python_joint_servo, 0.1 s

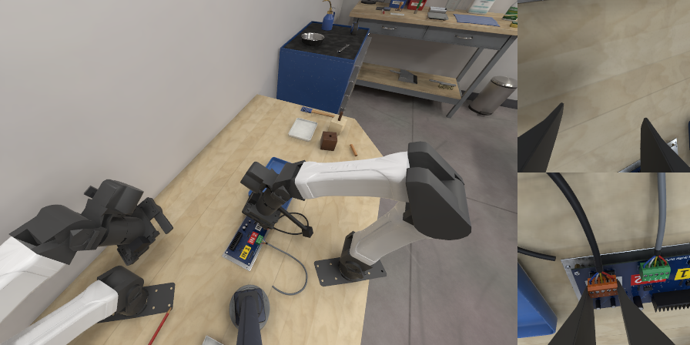R joints 55 -8 131 36 88 -5, 215 -79 842, 18 32 -93, -87 50 0, 25. L joints 33 -53 139 68 96 -116, 234 253 932, 41 -15 -90, 46 -82 35, 75. Camera -83 -11 1442, 65 -9 -76, -14 -99 0
right.servo_j([0.952, -0.142, 2.281, 0.630, 1.536, -0.093])
right.gripper.move(0.025)
left.servo_j([0.576, -0.922, 2.432, 1.184, 1.668, -2.025])
left.gripper.move(0.075)

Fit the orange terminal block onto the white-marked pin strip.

right.servo_j([0.952, -0.139, 2.283, 0.620, 1.532, -0.093])
right.gripper.move(0.014)
